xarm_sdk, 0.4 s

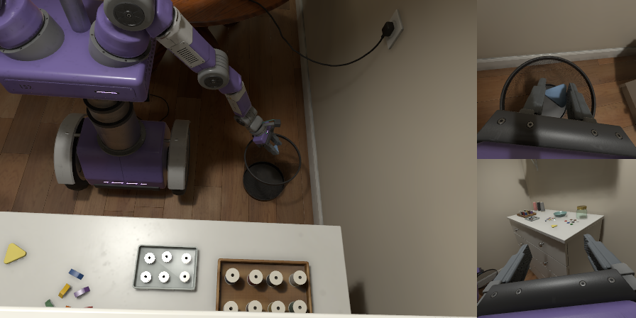R 306 -354 984, 68 73 -7, 73 -68 8, 94. L 26 647 390, 21 66 -72, 95 -30 -1, 38. Camera 714 386 1639, -45 7 -89, -2 100 9
right.set_servo_cartesian([306.4, -354.4, 984.4, 132.3, -84.1, 94.6])
right.set_gripper_position(850)
left.set_servo_cartesian([26.5, 646.9, 389.9, -179.3, -44.1, 71.7])
left.set_gripper_position(345)

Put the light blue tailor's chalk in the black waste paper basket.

right.set_servo_cartesian([306.5, -354.6, 946.8, 132.7, -84.1, 94.2])
left.set_servo_cartesian([27.0, 646.8, 351.8, -179.3, -44.1, 71.7])
left.set_gripper_position(259)
